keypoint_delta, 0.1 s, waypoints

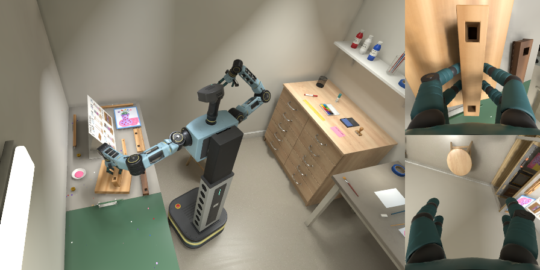R 294 1111 1647, -21 94 28, -81 0 -59, 112, tips 19 -66 131, 19 66 131, -19 66 131, -19 -66 131. L -400 1509 1110, 25 97 1, 97 -25 6, 27, tips 19 21 131, 19 -22 131, -19 -23 131, -19 21 131. Base. Camera 1589, 8 70 71, 99 -12 0

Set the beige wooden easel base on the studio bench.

R499500500502500499501500500t500500500i500500500m500500500r500500500 L500470500485503499514496501t500470485i500542475m500542474r500459475
